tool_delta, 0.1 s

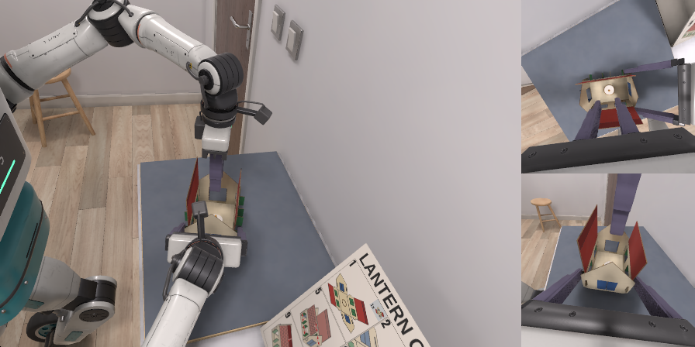R -37 598 449, 0 63 77, 100 0 0, 121. L -36 503 524, 0 100 3, -1 3 -100, 33. Camera 679, 9 67 74, 99 -13 0

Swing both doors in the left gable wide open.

R496500502500499500494 L500546502480500500500
